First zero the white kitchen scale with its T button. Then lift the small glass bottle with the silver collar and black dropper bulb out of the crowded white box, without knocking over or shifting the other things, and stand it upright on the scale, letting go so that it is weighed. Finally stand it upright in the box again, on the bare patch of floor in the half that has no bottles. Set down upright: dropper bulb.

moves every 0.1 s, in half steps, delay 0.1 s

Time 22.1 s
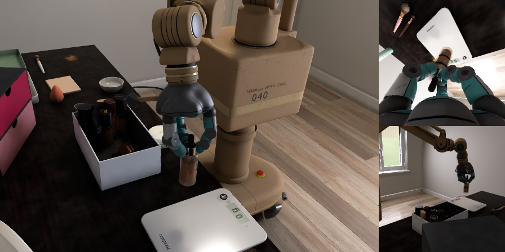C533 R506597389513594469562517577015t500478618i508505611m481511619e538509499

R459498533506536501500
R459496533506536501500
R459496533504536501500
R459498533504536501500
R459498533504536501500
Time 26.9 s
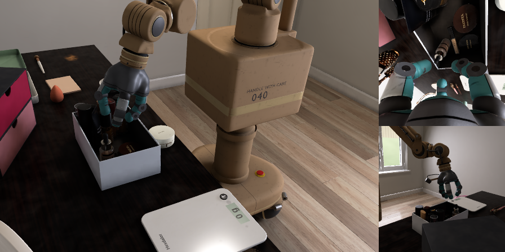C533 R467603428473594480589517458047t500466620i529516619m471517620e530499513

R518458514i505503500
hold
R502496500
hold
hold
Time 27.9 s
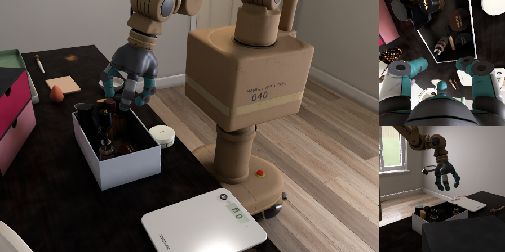C533 R470595431473594479589517458060t500459620i535520620m465520620e534492518

hold
hold
hold
hold
hold
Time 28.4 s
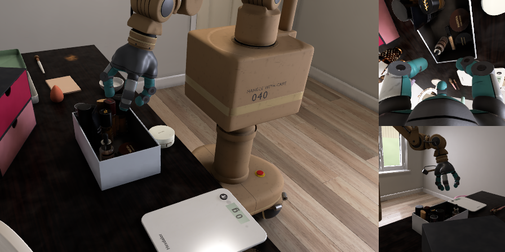C533 R470595431473594479589517458060t500459620i535520620m465520620e534492518

done
